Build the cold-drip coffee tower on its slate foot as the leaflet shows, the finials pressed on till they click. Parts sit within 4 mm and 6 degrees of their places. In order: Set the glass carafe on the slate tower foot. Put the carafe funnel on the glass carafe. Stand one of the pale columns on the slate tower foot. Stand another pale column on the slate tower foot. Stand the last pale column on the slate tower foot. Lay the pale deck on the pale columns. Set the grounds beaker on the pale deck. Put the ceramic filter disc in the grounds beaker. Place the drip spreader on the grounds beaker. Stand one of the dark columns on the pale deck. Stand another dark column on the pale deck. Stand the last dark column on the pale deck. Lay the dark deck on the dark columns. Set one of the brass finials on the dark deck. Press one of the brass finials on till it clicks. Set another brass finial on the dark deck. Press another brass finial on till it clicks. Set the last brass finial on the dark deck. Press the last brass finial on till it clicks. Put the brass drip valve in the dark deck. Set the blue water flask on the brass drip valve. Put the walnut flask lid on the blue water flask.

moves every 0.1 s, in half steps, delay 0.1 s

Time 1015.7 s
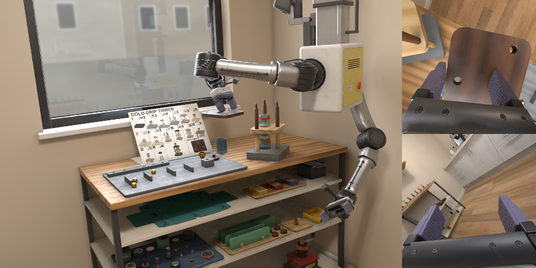C512 R623667604443495418429552546094e693613683 L533568705530589464422501438074e507512643

L561466520500538500500e516474552
L561466520500538500500e519472553
L559468520500538500500e522474556
L560468522498538501500e525474557
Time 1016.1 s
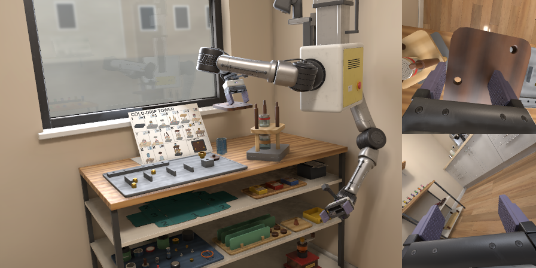C512 R623667604443495418429552546094e693613683 L545562709519589458409501460074e510508652

L562468521500536500500
L562470521500536500500
L560472522500538500500
L560474522500538500500e542458556
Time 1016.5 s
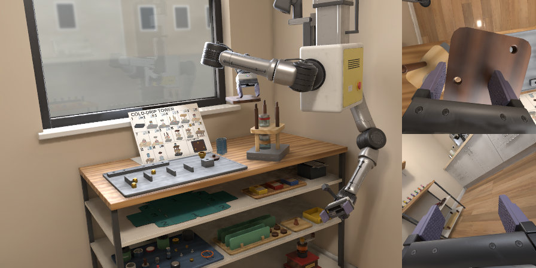C512 R623667604443495418429552546094e693613683 L558555713507589454401501487074e515503664

L560478522500538500500e547450554
L560482522500538500500e547466554
L560486522500536500500e545482553
L560494522500536500500e552470549
